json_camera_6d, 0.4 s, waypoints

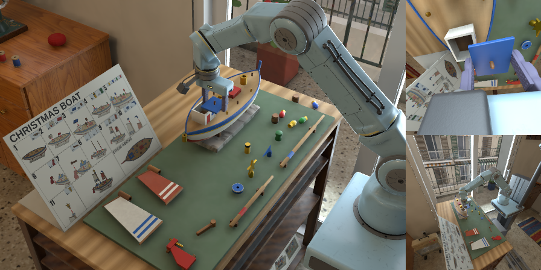R 13 -103 1448, 1 76 65, 82 37 -44, 55. Base. Camera 1054, 0 -76 -65
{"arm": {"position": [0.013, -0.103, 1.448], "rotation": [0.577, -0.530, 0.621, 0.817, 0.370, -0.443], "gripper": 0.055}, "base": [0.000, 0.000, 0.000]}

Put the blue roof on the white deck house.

{"arm": {"position": [-0.020, -0.113, 1.481], "rotation": [0.577, -0.530, 0.622, 0.817, 0.371, -0.441], "gripper": 0.044}, "base": [0.000, 0.000, 0.000]}
